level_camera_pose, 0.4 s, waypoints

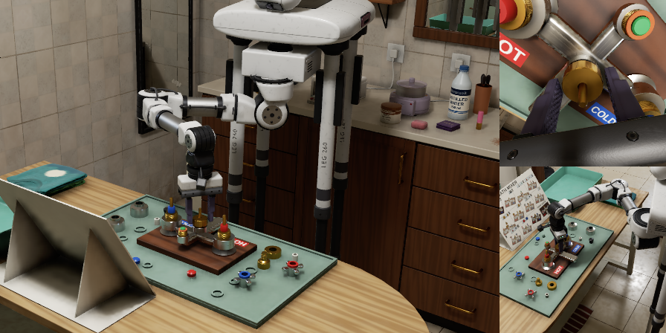R -108 840 1756, 0 100 0, -95 0 -33, 47. Base. Camera 935, 1 36 93, 100 -3 0
R473710689500600500405500467047 B500500500

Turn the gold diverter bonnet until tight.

R473710689500600500404500470027
